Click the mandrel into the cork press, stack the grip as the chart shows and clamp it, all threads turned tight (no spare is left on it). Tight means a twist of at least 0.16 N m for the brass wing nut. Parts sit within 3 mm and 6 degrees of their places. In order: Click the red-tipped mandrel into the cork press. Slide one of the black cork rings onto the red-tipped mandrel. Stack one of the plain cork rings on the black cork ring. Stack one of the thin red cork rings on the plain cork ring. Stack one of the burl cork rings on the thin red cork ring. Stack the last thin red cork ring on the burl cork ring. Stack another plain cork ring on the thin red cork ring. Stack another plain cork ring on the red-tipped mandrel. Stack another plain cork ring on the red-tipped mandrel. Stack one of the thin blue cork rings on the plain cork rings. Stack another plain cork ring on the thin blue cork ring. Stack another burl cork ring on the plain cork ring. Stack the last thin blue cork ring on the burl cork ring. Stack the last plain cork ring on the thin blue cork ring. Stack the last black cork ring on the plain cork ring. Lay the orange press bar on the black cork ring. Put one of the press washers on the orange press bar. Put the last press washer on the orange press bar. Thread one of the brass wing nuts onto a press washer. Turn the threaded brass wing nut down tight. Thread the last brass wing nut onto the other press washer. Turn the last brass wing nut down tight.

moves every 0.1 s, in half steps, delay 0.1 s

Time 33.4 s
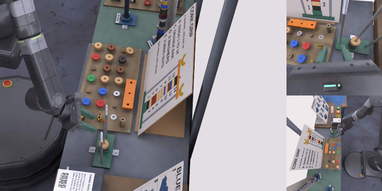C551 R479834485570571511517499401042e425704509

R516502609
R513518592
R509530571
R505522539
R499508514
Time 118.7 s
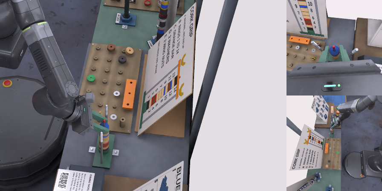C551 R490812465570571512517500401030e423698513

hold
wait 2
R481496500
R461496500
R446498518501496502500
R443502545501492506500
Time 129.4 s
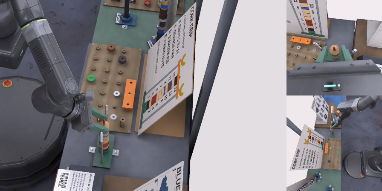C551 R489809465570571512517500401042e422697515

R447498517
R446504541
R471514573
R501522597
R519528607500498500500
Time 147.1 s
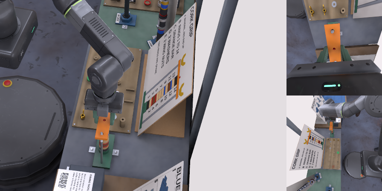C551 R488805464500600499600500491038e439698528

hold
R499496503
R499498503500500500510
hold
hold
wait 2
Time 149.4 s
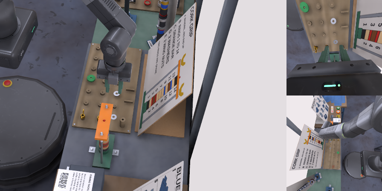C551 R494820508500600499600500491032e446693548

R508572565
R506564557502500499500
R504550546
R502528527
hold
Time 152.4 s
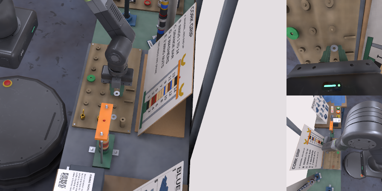C551 R496846524500600500600500490023e461706553

R497446490
R496426477
R493418457
R490420441
R490424432
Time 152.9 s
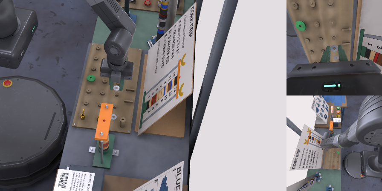C551 R495831519500600500600500490023e452697552

R491424429
R489426430
R488428428
R489430425
R489434423
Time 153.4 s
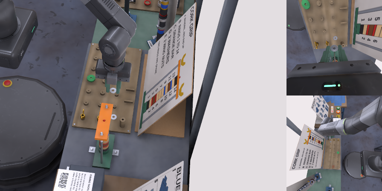C551 R493811500500600500600500490023e441690546

R488444417
R487454410
R486464406
R487472403
R486478401
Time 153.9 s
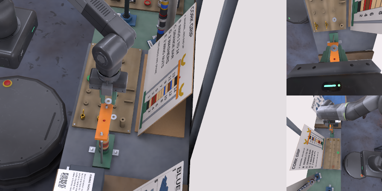C551 R490797477500600500600500490023e437691536

R485482404
R488484417
R491486433497498499500
R495490464
R496496489
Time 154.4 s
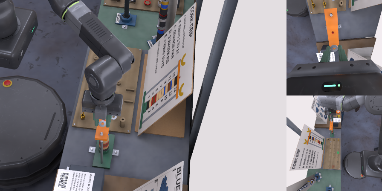C551 R487793453500600500600500491023e437700523

R498498501500500500500
hold
R499498503
hold
hold
R499496505
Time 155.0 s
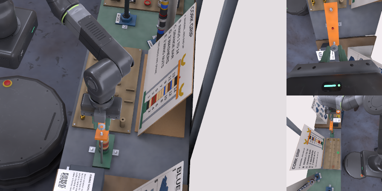C551 R487793451500600500600500491023e437700522

hold
hold
hold
R498518501
R498534501
R498536501
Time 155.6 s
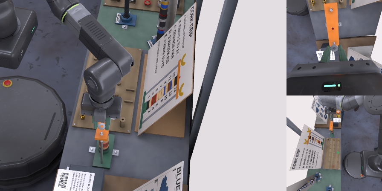C551 R487794451500600500600500491023e437701522

R498526501
R498518501
R498514501
R498510504
R499510503
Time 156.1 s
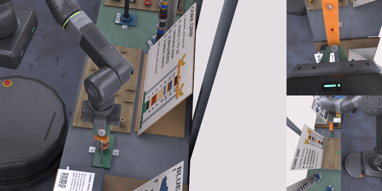C551 R487801451500600500600500491023e439703521

hold
hold
hold
R498498501499500498510
R498498501499500498509
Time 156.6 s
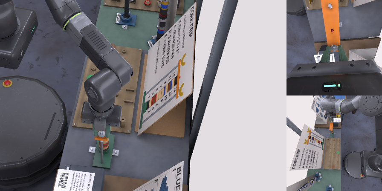C551 R487803451500600500600500491023e439704520

hold
hold
R498498504
hold
hold
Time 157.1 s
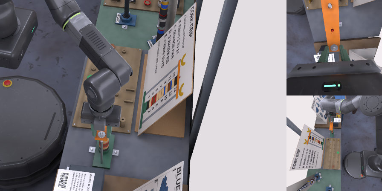C551 R487803451501600500600499491032e439704520

hold
R499482503
R501468509
R504470542
R509482578
R513486601
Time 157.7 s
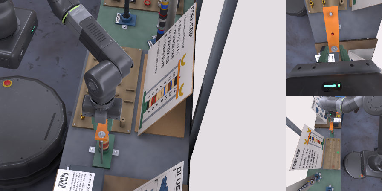C551 R487798457501600500600499491032e438700523

R515490607
R515506607
R513526601
R512554583
R509576567
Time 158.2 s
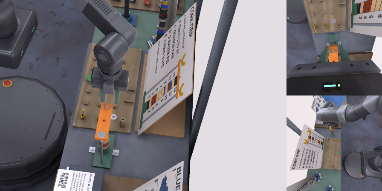C551 R492801484501600499600499491032e437691539

R506594550
R503600540
R502602536
R504600535
R504588530500500500500
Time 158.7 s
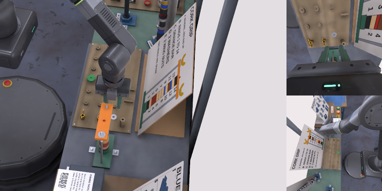C551 R494827495500600500600500491032e448698540

R501570525
R500538516
hold
hold
hold
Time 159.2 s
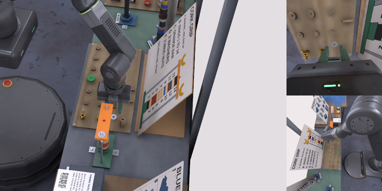C551 R494839500500600500600500491032e455706539

hold
hold
R500498500
R499500498
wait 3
R498516501
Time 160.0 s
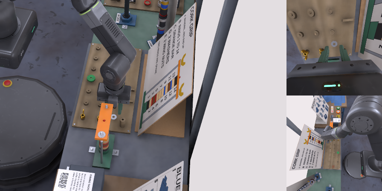C551 R494840499500600500600500491032e455706539

R498534501
R498538501
R499528503
R499518503
R500508500
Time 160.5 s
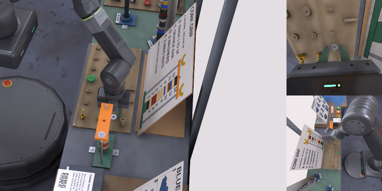C551 R494847499500600500600500491032e458711537

hold
hold
R499498503500500500488
hold
hold
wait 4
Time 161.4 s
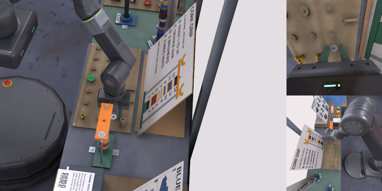C551 R494848499500600500600500491032e459712537

hold
hold
hold
R498488501500500500497
R497472499
R496444498
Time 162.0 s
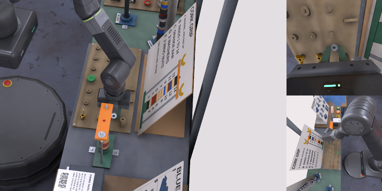C551 R494847499500600500600500491023e459711537

R496422493
R495408487
R495404480
R493402476
R491404473
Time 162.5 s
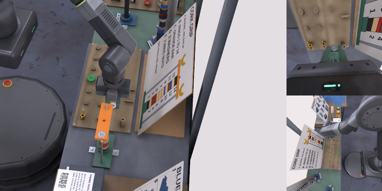C551 R493825495500600500600500491023e449699540

R491404468
R491406466
R488412456
R486420448
R485436446
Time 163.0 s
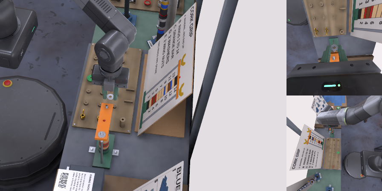C551 R491800485500600500600500491023e438690541

R487454454
R492474475
R496490493
hold
hold
hold
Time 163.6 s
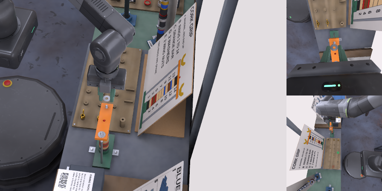C551 R489792477500600500600500491023e434689538

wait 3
R498518501
R499534498
R499536498
R498528501
R498518504
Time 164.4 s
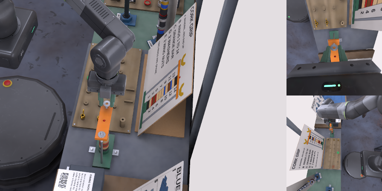C551 R489798476500600500600500491023e436691536

R498514504
R499512503
R499512503
hold
R498502501
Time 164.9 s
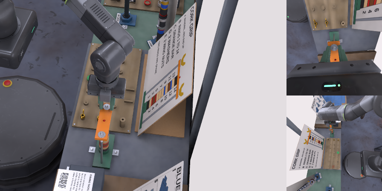C551 R489803477500600500600500491023e438693535

hold
hold
R499496503499500498509
hold
R498498504500500500500
hold
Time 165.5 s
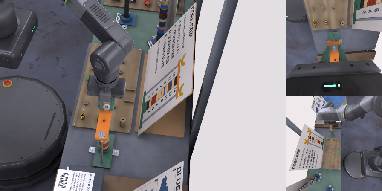C551 R489803477501600500600499491023e438693535

hold
hold
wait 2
R498482501
R492468502
R463466508
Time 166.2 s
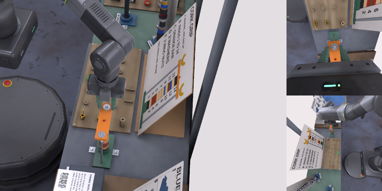C551 R489801476501600500600499491032e437692535

R431480517
R425512530500498500500
R436548540
R455576545
R472586547
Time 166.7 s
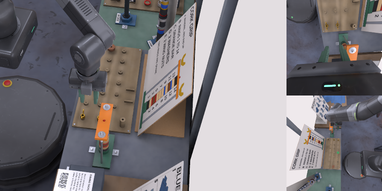C551 R473804483501600500600499492032e429686539

R484592547500498500500
R491592545
R512590537500498500500
R534582526
R550562514
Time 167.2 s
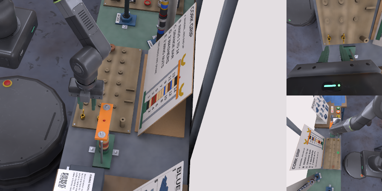C551 R473829494500600500600500493032e439693536

R552540506
R533518501500498500500
hold
hold
hold
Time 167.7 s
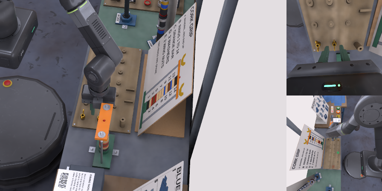C551 R481837495500600500600500494032e448701535

R499516503499504498500
R499534503499508498500
R499536503
R501524502
R498514501
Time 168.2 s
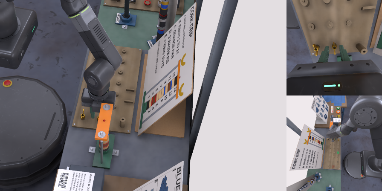C551 R482843495500600500600500491032e451705533

R498506501
R498502501
hold
R499498503500502500468
hold
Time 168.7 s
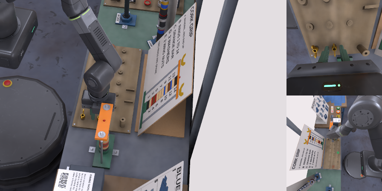C551 R482845495501600500600499491032e452707533

hold
hold
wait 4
R498486501
R494472501
R474452504
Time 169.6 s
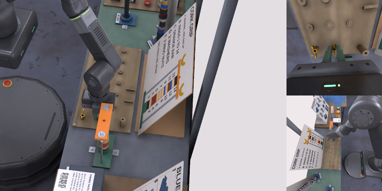C551 R482844495500600500599500490015e452706533

R450444506
R421456507
R399478511
R391490508
R393488500
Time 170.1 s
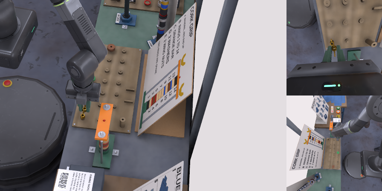C551 R466834496501600500599499490015e440694535

R411470476
R434452451498498501500
R465438433
R491430422
R507428417501500502500
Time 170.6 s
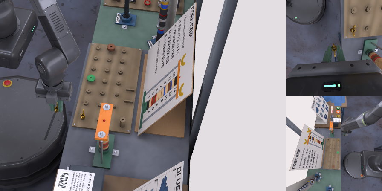C551 R446824487501600500600499491015e425687532

R510428418
R512428418
R515428419
R532436425
R554446434
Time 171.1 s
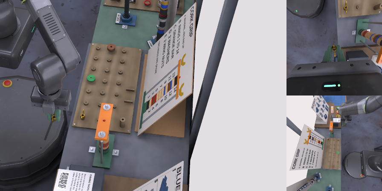C551 R449805465500600500600500491015e419686528

R579462453
R597478471
R607492485
R606498491
R594498493
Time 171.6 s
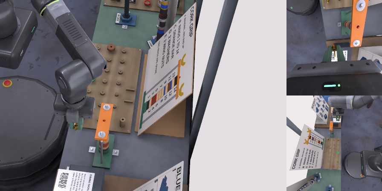C551 R470797453500600500600500491015e429694523

R576498495
R543498498
R513498502
hold
hold
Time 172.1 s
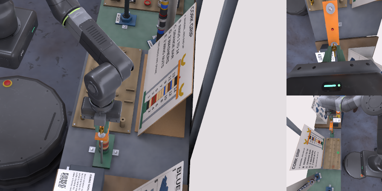C551 R487797451500600500600500491015e438702522

R499506503
R499516503
R498518501
R498514501
hold
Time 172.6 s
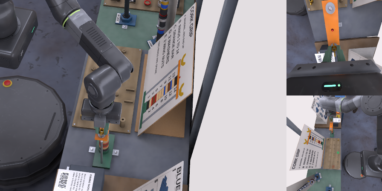C551 R487800451500600500600500491015e439703521

hold
R499500503499544498500
R499500503499588498500
R499500503500608500500
R499500503500610500500
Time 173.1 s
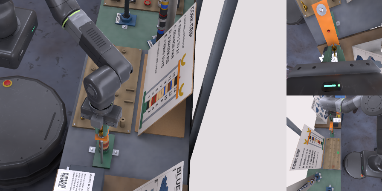C551 R487800451500600500592500461015e439703521

R499500503500612500500
R499500503500604500523
R499500503499566498500
R499500503499526498500
hold
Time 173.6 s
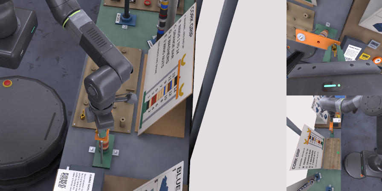C551 R487800451500600499528499404015e439703521

hold
hold
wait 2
R498498501
hold
hold
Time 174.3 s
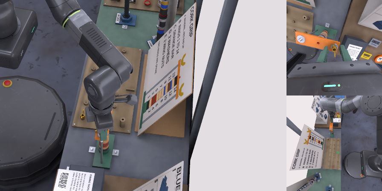C551 R487801451500600499526499403038e439703521

R476490510500490500500
R455486517503482501500
R457488525502478499500
R476494530500478500500
R498498536499478503500
R515498537501478502500
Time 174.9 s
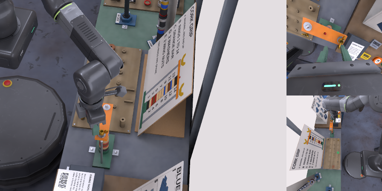C551 R480799455501600500540500408038e434697524

R531498528502478499500
R540498513500476500500
R534500491500476500500
R521500476500476500500
R502500464499478498500
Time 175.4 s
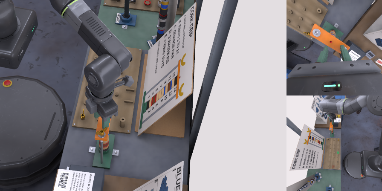C551 R486799460499600500558500419037e438698526

R483500459499478498500
R465498465499478498500
R456498473500478500500
R455498494500478500500
R464498514500478500500
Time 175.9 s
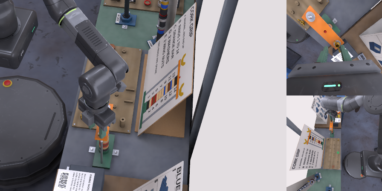C551 R482799451500600501574500433038e436701521

R480496533498478501500
R497498541498478501500
R516498539500478500500
R528500532503478501500
R535498512500476500500
